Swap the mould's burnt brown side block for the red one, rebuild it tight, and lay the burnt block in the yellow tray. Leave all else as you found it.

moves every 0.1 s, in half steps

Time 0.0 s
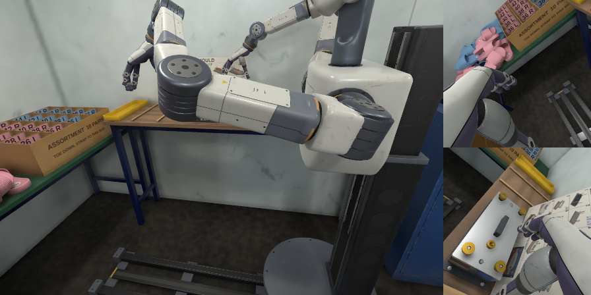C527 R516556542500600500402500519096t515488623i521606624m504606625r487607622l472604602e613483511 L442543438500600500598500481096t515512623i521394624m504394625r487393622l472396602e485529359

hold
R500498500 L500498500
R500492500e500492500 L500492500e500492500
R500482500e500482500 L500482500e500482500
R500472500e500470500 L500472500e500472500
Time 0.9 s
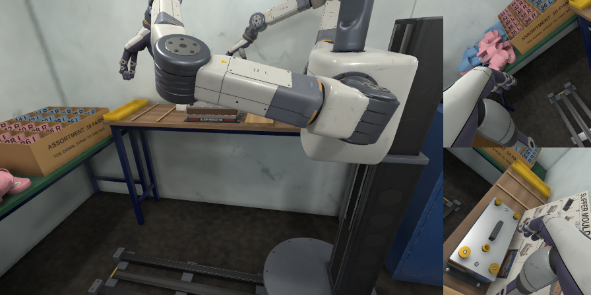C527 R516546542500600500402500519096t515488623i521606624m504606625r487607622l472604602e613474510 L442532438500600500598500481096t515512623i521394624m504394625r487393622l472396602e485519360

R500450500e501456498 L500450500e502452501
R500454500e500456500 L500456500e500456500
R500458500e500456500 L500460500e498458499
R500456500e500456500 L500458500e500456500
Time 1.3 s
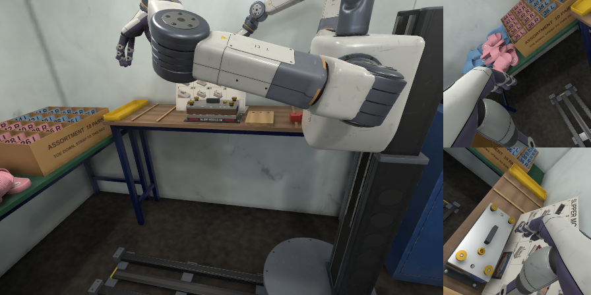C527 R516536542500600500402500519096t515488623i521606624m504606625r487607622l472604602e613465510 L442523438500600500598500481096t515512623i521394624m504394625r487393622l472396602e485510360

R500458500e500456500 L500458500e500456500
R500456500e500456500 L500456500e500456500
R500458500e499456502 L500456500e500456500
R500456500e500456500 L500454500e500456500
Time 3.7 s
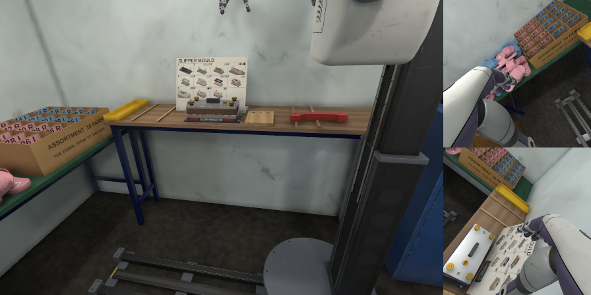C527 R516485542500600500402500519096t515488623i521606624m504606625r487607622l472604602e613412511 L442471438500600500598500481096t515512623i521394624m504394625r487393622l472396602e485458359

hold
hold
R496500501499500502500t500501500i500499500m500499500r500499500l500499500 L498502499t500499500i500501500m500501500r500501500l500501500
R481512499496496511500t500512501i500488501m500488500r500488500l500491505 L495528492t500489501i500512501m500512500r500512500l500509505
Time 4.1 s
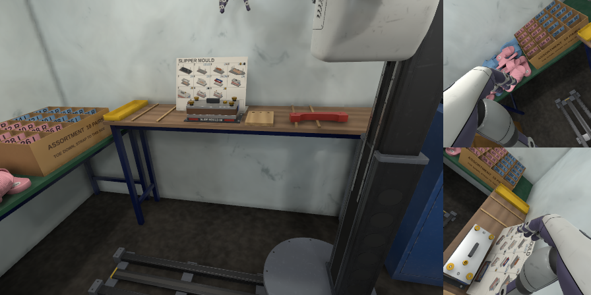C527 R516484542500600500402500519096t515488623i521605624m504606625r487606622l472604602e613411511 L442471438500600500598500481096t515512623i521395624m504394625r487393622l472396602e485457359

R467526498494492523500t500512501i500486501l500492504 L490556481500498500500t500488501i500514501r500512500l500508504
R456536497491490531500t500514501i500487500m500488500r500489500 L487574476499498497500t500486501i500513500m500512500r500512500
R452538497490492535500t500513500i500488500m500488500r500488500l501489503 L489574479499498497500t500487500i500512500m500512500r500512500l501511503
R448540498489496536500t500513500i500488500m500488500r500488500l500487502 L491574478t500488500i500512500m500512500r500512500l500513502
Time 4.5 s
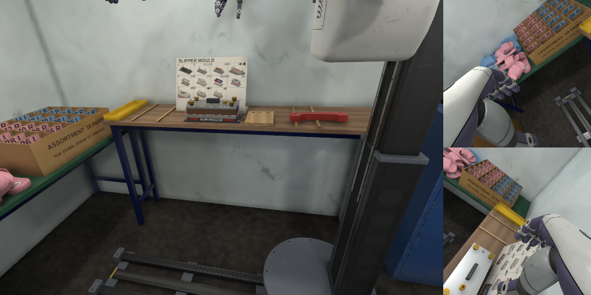C527 R508490541481598494403482514068t515505625i521587625m504590625r488591622l473591609e615422522 L440484434501600500598499482069t515495625i521413625m504410625r488410622l473409609e483465354

R446540495491498537500t500512500i500488500m500488500r500489500l500488501e495564560 L496574477501498498500t500488500i500512500m500512500r500512500l500512501
R447542494493502536500t500511500i500488500m500488500r500488500l500493499e490566556 L499574474501498498500t500489500i500512500m500512500r500512500l500507499
R449546494494506534500t500510500i500490500m500488500r500488500l500492499e490574556 L502574471t500490500i500510500m500512500r500512500l500508499
R448552492492510533500t500508500i500495500m500495500r500495500l500497500 L504574472498498499500t500492500i500505500m500505500r500505500l500503500
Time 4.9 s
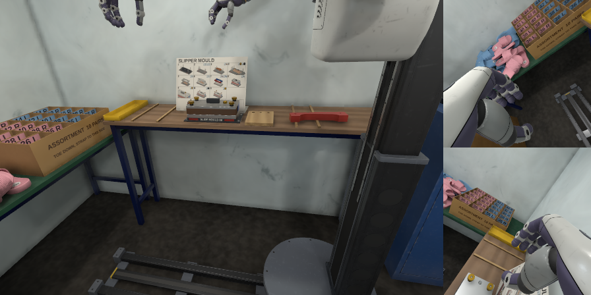C527 R496498540458590489410460517038t515520625i521572625m504574625r488575622l473577609e614435534 L439498429502600500599498483039t515481625i521428625m504426625r488426622l473423609e482474347

R448558490491514531500t500502500i500497500m500495500r500495500l500496500 L505572474t500498500i500503500m500505500r500504500l500504500
R449572483492520527500t500499500i500499500m500499500l500497500 L510574474t500497500l500503500
R448580475492524521500t501507498i500495499m500496499 L513574471501498498500t500492498i500505499m500503499r500502500e507534462
R453586466493526514500t500501500i500499500m500499500 L514574467t500499500i500501500m500501500r500501500e509528457
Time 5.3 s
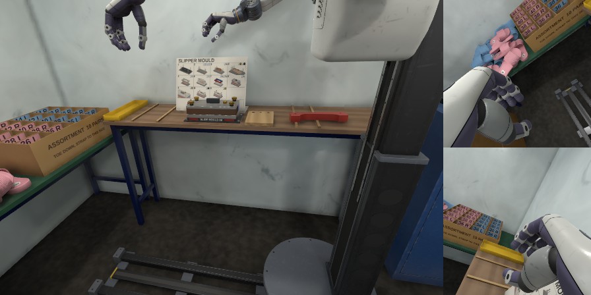C527 R485512537441580490422446530030t515523624i521568625m504570625r488570622l473572609e605450544 L441513423502600499599498484029t515475624i521432625m504431625r488430622l473428609e483482340

R463586461494524506500t500509498i500496499m500497499e447598536 L514570467500496500500t500501500i500499500e510530461
R477572464496518501500t499498500i500502500m500500501e467604526 L516556474
R489546472497512497500m500501500e491594518 L514534484
R497534484499510496500t500496501i500503501m500501500e511610510 L512526490
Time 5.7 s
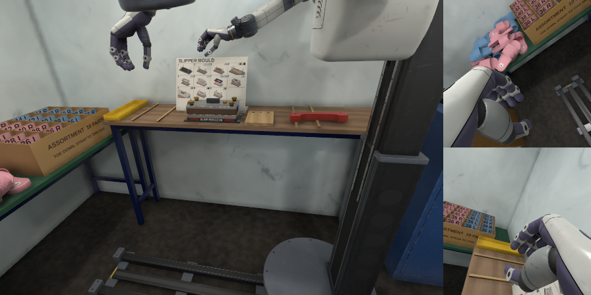C527 R479526530438579495427446541027t515526623i521568625m504569625r488570622l473572609e598469550 L444524418502600499599498486030t515476624i521431625m504431625r488430622l473428609e485487334

R498532482499508496500e523640500 L512526490e503510491
R492534476498506495500e513640492 L511526487e505514485
R488542457496506492500e491630484 L514536479
R491560443498508487500 L521552471501498498500
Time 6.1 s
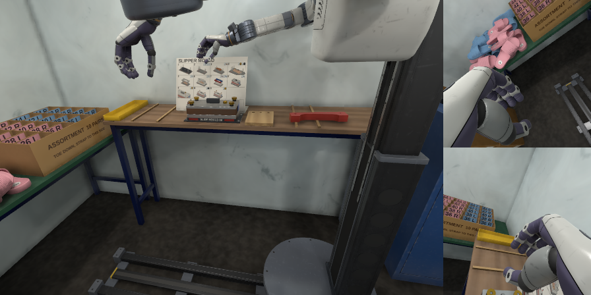C527 R479533526441581497428449547030t515524624i521569626m504569625r488570622l473572609e600495549 L446530415502600499599498486030t515476624i521431625m504431625r488430622l473428609e486490330

R495570426499506480500 L529562466
R500568419500504477500 L536562466502498501500
R505564417499502474500 L541560464
R510560414499500474500 L543558464499498502500
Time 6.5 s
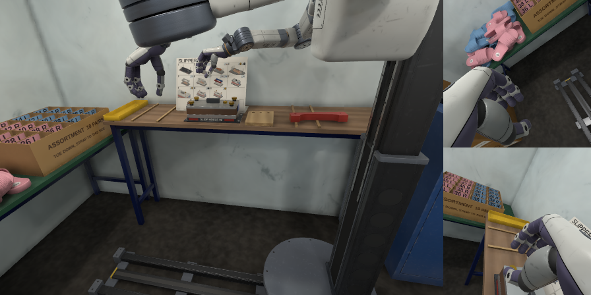C527 R479547511454589498422461550030t515524624i521569626m504569625r488570622l473572609e592516542 L453542409502600500599498487030t515476624i521431625m504431625r488430622l473428609e490497323

R515554412501496473500 L545554463
R520548409502492471500 L547554464500498500500
R523542406502490471500e447546466 L552552463500498500500e527518461
R528536406502488471500 L554546462
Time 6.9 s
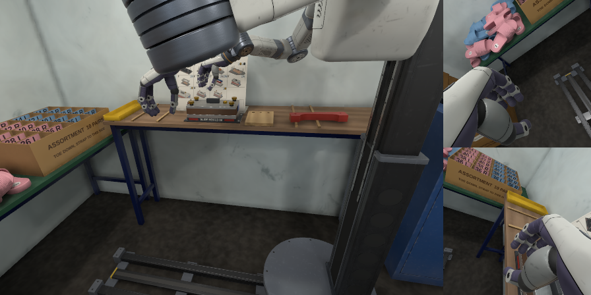C527 R483557492472596497414476546030t515524624i521569626m504569625r488570622l473572609e582528535 L462553401501600500599499488030t515476624i521431625m504431625r488430622l473428609e495502315

R532530407504484472500 L556542463
R535526409505482470500 L558538464499498502500
R537520409506480470500 L560534464
R537514416506478472500 L562530465501500503500
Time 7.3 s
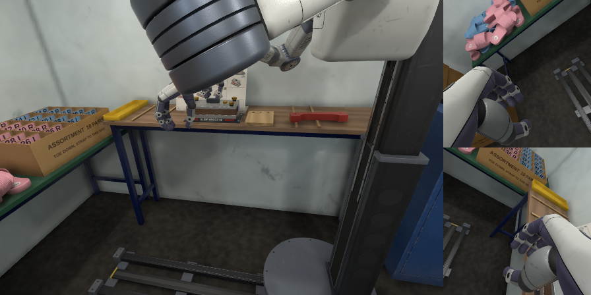C527 R491563474492600499407493535030t515524624i521569626m504569625r488570622l473572609e572536527 L474561394500600499599500489030t515476624i521431625m504431625r488430622l473428609e501506308

R527508442504484482500 L544520473
R514502473501492492500 L521508489
hold
hold
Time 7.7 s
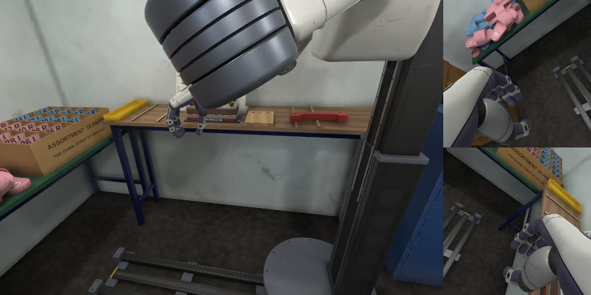C527 R495563466500600500404500528030t515524624i521569626m504569625r488570622l473572609e568538523 L480563391499600500599501489030t515476624i521431625m504431625r488430622l473428609e505507304

hold
hold
hold
L499500497
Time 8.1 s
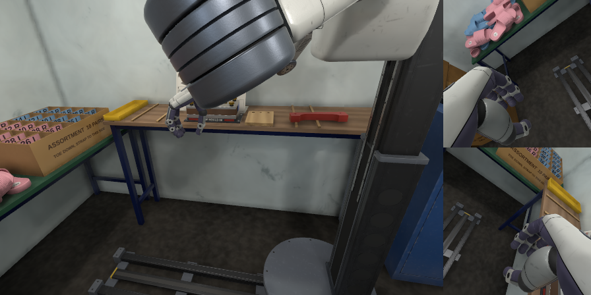C527 R494563467500600500404500528030t515524624i521569626m504569625r488570622l473572609e568538523 L479563391499600500599501489030t515476624i521431625m504431625r488430622l473428609e504507304

hold
hold
hold
hold
B500500499
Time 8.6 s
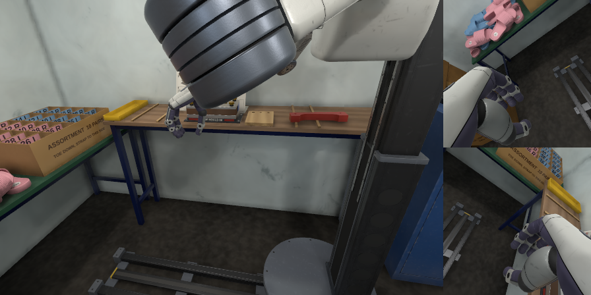C527 R495563467500600500404500528030t515524624i521569626m504569625r488570622l473572609e568538523 L479563391499600500599501489030t515476624i521431625m504431625r488430622l473428609e505507304

B502500495
B506500489
L500502500 B509500481
B512500474
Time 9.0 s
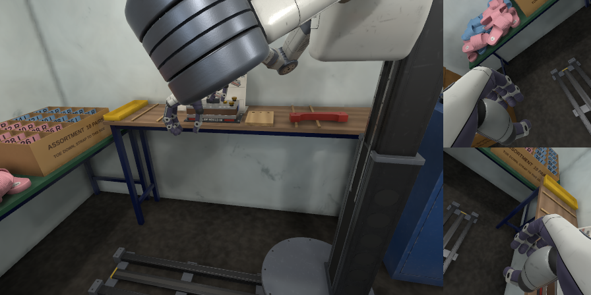C527 R495563471500600500405500532030t515524624i521569626m504569625r488570622l473572609e570538525 L476563396499600500599501485030t515476624i521431625m504431625r488430622l473428609e499507308

B516501468
B520501462
B523501456
B527503450
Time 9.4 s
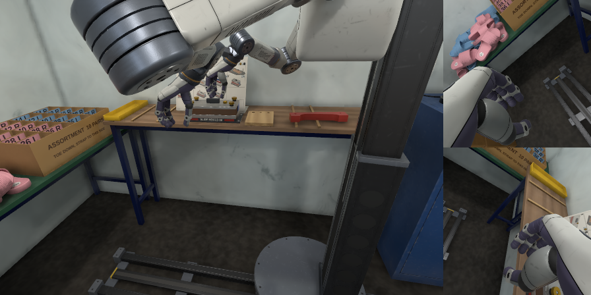C527 R494563484500600500410500543030t515524624i521569626m504569625r488570622l473572609e575538528 L467563412499600500596501473030t515476624i521431625m504431625r488430622l473428609e481507320

B530505444
L497500501 B533506439
B537508434
B541512430
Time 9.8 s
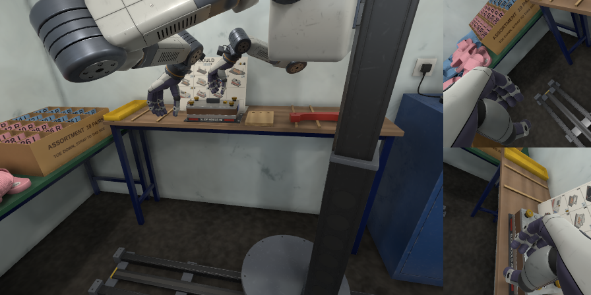C527 R495563503500600500419500559030t515524624i521569626m504569625r488570622l473572609e582538531 L454563436499600500590501456030t515476624i521431625m504431625r488430622l473428609e452507343

B543515427
B545518423
B546521420
B547525418
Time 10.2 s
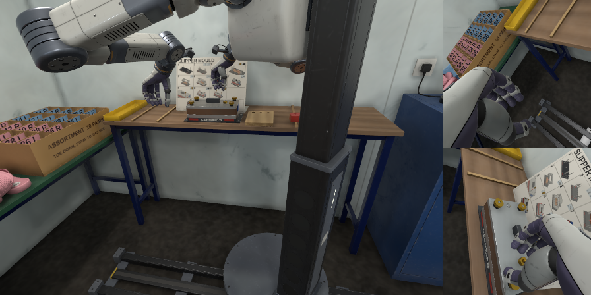C527 R497563522500600500435500576030t515524624i521569626m504569625r488570622l473572609e589538529 L442563466500600500577500436030t515476624i521431625m504431625r488430622l473428609e419507376

B546529417
B545532416
B543535415
B541538415
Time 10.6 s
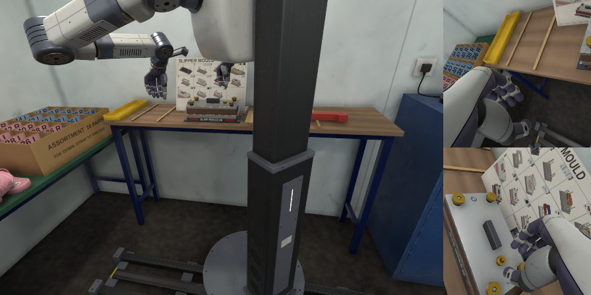C527 R501563536500600500457500590030t515524624i521569626m504569625r488570622l473572609e592538520 L434564496500600500558500418030t515476624i521431625m504431625r488430622l473428609e390507415

B538540416
B535542417
B531543418
B527542421
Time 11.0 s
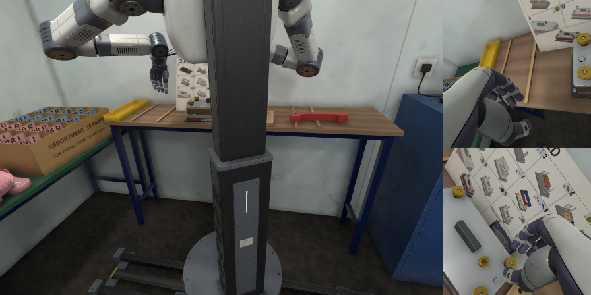C527 R507563542500600500480500598030t515524624i521569626m504569625r488570622l473572609e592538505 L433564521500600500536500407030t515476624i521431625m504431625r488430622l473428609e370507454

B524542423
B519541427
B515538432
R501500498 B513535435
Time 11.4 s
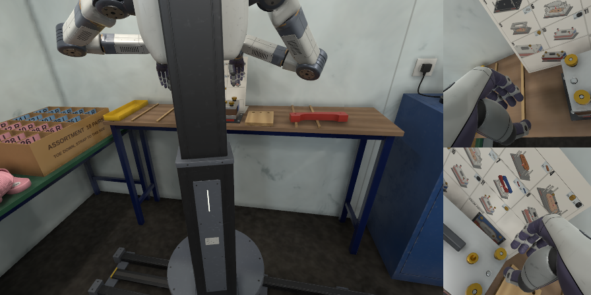C527 R514563542500600500502500600030t515524624i521569626m504569625r488570622l473572609e588538487 L436564537500600500515500401030t515476624i521431625m504431625r488430622l473428609e360507486

B510532440
B507530444
B505527449
B504523456
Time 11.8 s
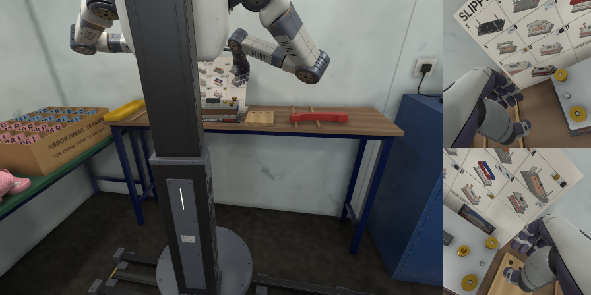C527 R519563538500600500518500598030t515524624i521569626m504569625r488570622l473572609e583538471 L442563545500600500499500400030t515476624i521431625m504431625r488430622l473428609e358507509

B502519463
B501515469
B501512475
B500508482
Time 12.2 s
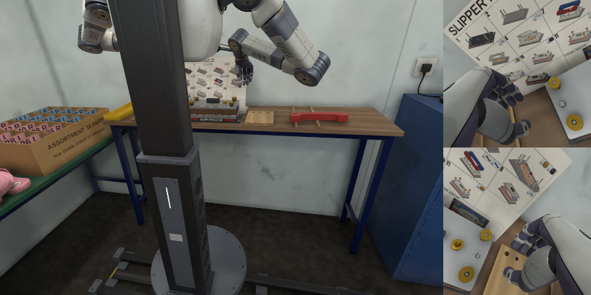C527 R522564534500600500527500596030t515524624i521569626m504569625r488570622l473572609e580538462 L446563548500600500490500400030t515476624i521431625m504431625r488430622l473428609e360507521

B500505489
hold
hold
hold
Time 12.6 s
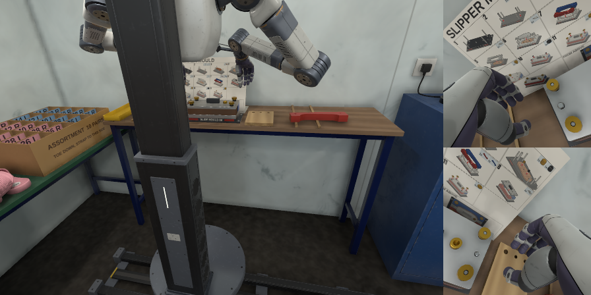C527 R523564533500600500528500596030t515524624i521569626m504569625r488570622l473572609e579538460 L446563549500600501489501401030t515476624i521431625m504431625r488430622l473428609e360507524

R500504506500492500500 L503504497500508500500
R497510514500484500500 L506510494500516500500
R495518526500474500500 L510518491500526500500
R495522532500466500500 L512522491500534500500
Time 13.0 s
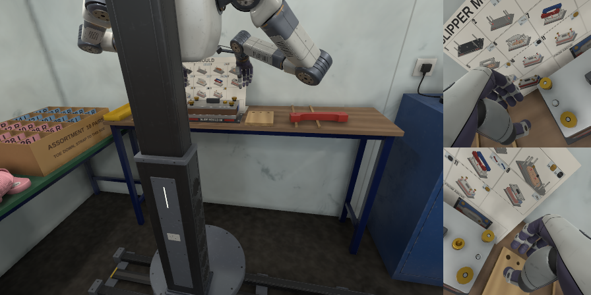C527 R522566537500600500515500599030t515524624i521569626m504569625r488570622l473572609e580537460 L448566547500600500476500403030t515476624i521431625m504431625r488430622l473428609e359507523

R495524537500462500500 L514524490500538500500
R495522537500462500500 L514524490500538500500
R495524537502460501500 L515524488500538500500
R493524536502460501500 L515524488500538500500
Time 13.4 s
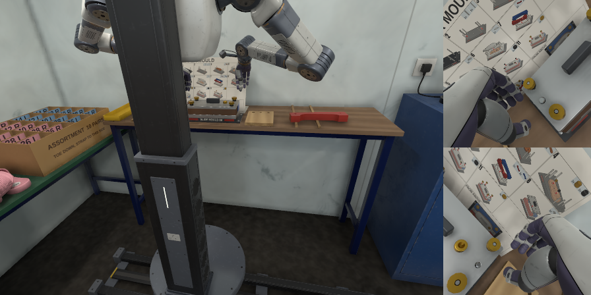C527 R521571544500600500488500599030t515524624i521569626m504569625r488570622l473572609e582534462 L451571545500600501451500413030t515476624i521431625m504431625r488430622l473428609e357506521

R493526536500460500500 L515526488500540500500e494488500
R494528534499462502500 L512528491498538499500
R495534532499466502500 L512534491498534499500
R495542526502472501500 L510542491498526499500
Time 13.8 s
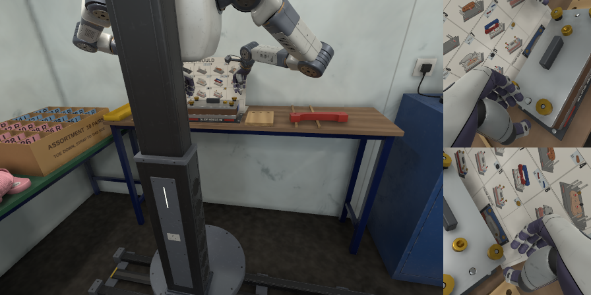C527 R520577551500600499464501593030t515524624i521569626m504569625r488570622l473572609e583532465 L453577543500600500431500427030t515476624i521431625m504431625r488430622l473428609e356505521

R496546516502484501500 L508546495501516498500
R500546506 L503546497
R499530502 L501530498
R500512500 L501512498500500500500
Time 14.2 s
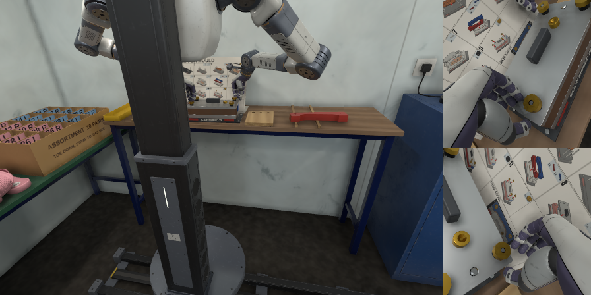C527 R519584552500600500459500591030t515524624i521569626m504569625r488570622l473572609e581533466 L454584543500600500428500431030t515476624i521431625m504431625r488430622l473428609e357509521

hold
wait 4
L502498501
hold
hold
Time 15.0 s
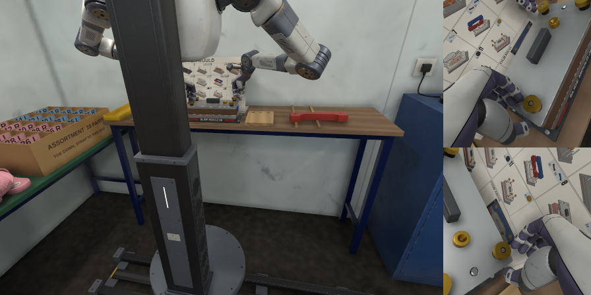C527 R519584552500600500460500592030t515524624i521569626m504569625r488570622l473572609e581534466 L454584543500600500428500431030t515476624i521431625m504431625r488430622l473428609e358509521

hold
R505500491 L516498504
R504498482 L533498502
R481500470 L552498479
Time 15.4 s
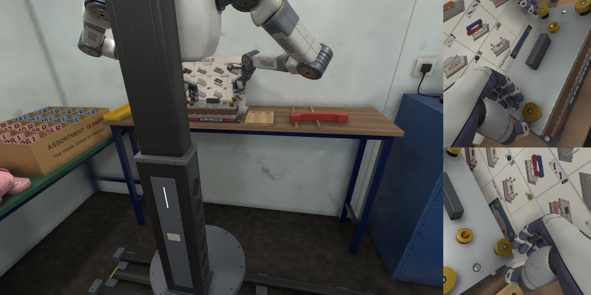C527 R520584550500600500460500592030t515524624i521569626m504569625r488570622l473572609e582533464 L458584543500600500428500431032t513478624i521431625m504431625r488430622l473428609e360510522

R450500461500498500500 L559500449e546534519
R424500457 L548498420t506495500e537536509
R421502465i501494499 L523496419t509488500
R451502501 L478498460500498500500t503495500
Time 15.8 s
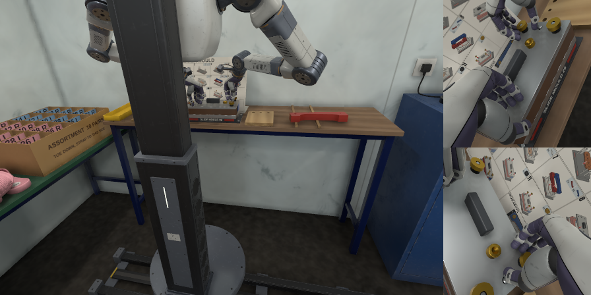C527 R507584544500600500459499591030t515524624i521569625m504570625r487574623l473572609e578538464 L465584530500600500428500431029t516475624i521431625m504431625r488430622l473428609e366516524

R489502541 L446500514t500499500
R536498560r501497499e505478532 L435500555t499501500
R565500549 L441504570r499506499
R572500513 L477504562
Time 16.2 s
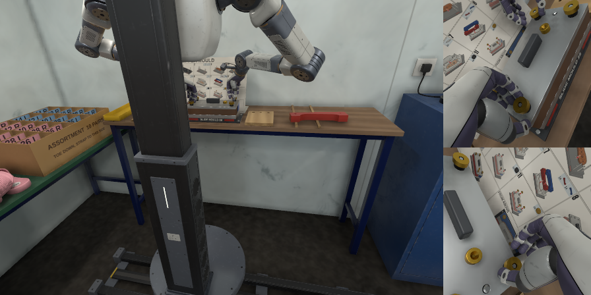C527 R514584553500600499459500591036t522518625i521569625m504569625r488569621l473572609e578536469 L455584539500600500428500430032t515475624i522427626m504430626r487430622l473428609e358510520

R561500484t491505499 L519502541
R508500460500500500500t495506499 L558500498e548518532
R459502453t499502500 L564500457
R427500456t501500500r499501500 L549498424
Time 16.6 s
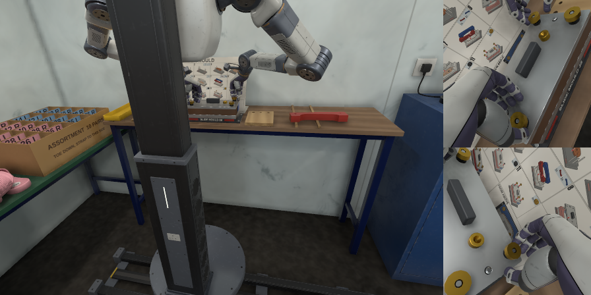C527 R514584547500600500460500591033t514525624i521574626m504572626r488569621l473572609e581534464 L464584537500600499428499430037t511482625i521431625m504431626r487431622l473428609e364512524

R422502463 L520496420t509489500
R449500501 L478498462t503496500
R489500543m500496499r501495499 L446500514t500499500
R536500560m500499500r501496500 L435500555e449452483
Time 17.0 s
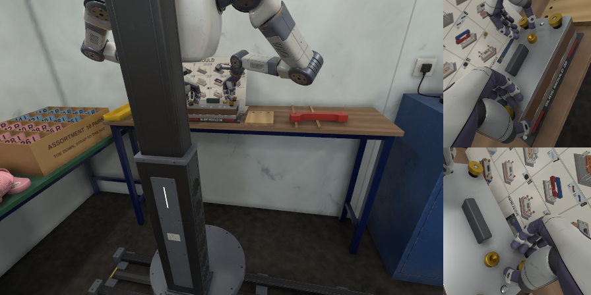C527 R508584549500600500459500591029t515524624i521569625m504569625r487570621l473572609e576538467 L460583532501600500428501431030t516475625i521431625m504429626r487425623l473428609e362515522

R567502550r501499500 L441504570e457452489
R570500513 L478504560e491472507
R559498483t492505500 L520502539
R506500460t496506499 L556498497i500502500
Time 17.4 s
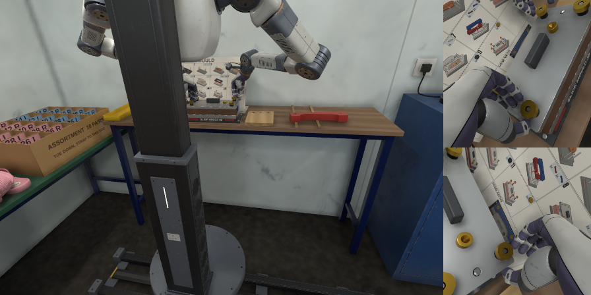C527 R519584550500600500459500591030t515524624i521569625m504569625r488570621l473572609e581534466 L458584542500600500428500430031t514477625i521430625m504431626r487431622l473428609e360509523

R459500453t499502500 L563500457
R427500456 L549498424
R421502465t501499500 L522498423t509489499
R449502501 L478498462t503496500
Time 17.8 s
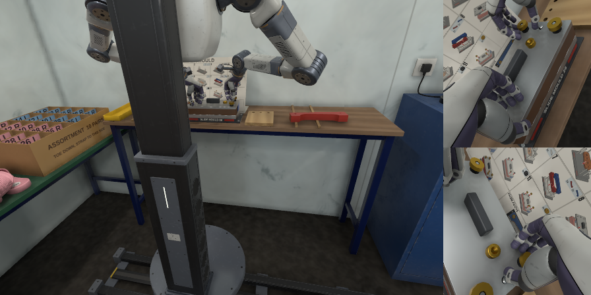C527 R507584545500600500459500591030t515524624i521569625m504570625r487574622l473572609e578538464 L465584530500600500428500430029t516475624i521431625m504431626r487431622l473428609e366516524

R488500540r500495499 L446498514t500499500e454468481
R538498560 L435500555t499501500e446450485
R567500550 L441504570
R570502513 L476504559
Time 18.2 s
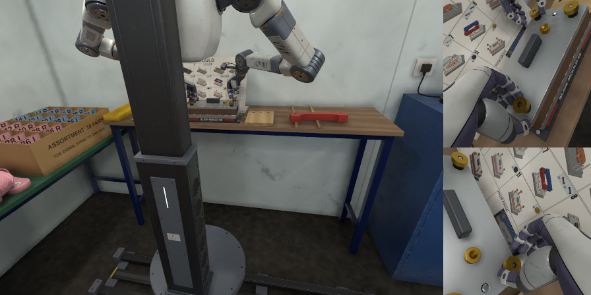C527 R515584553500600499459501591036t521518625i521569625m504569625r487569621l473572609e577536468 L455583539500600500428500430032t515476624i522427626m504430626r487430622l473428609e358509521

R557498483t492506499e541472468 L519500541
R506500460t496506499 L556498499
R459500453t499502500 L564500457
R427500456r500501500 L549500424
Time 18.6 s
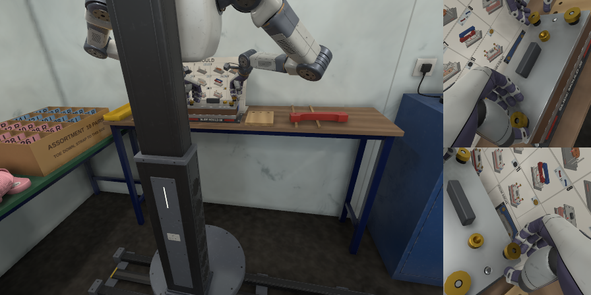C527 R514583547500600501460500591033t514525624i521574626m503572626r487569621l473572609e582534464 L464584537500600499428499430036t512482625i521431625m504431626r487431622l473428609e364512524

R422502463 L522498423t508489500e517530495
R451502501 L478498462t502496500e479498486
R489502541r501495500 L448498515t500499500e454470481
R536500560r501496500 L436500553e445456480
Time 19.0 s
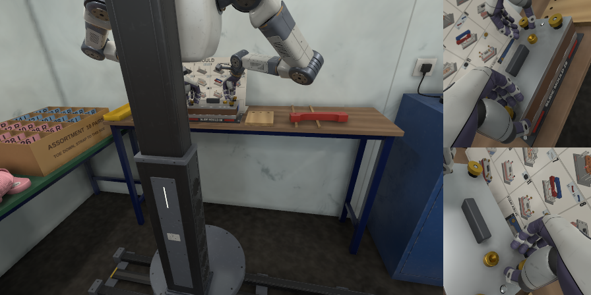C527 R508584549500600500459500591029t514525624i521569625m504569625r487570622l473572609e576538467 L460583532501600500428501431030t515475625i521431625m504429626r487425623l473428609e363513523

R565500549r500499500 L441504570
R570500513 L476504559
R561498484t492505499 L519502541
R508500460t496505499 L556498497
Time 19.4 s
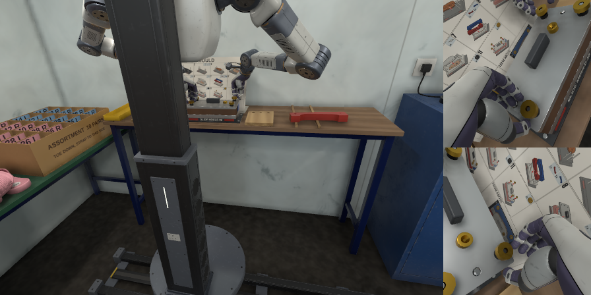C527 R519583550500600500459500591030t515524624i521569625m504569625r487570622l473572609e581534466 L458583542500600500428500430031t514477625i521431625m504431626r487431622l473428609e360509523

R459500455t499501500 L564500457
R426500458 L549498424e537536509
R419502464t501500500 L522496423t509489500
R449502501t501500500 L478498462t503496500
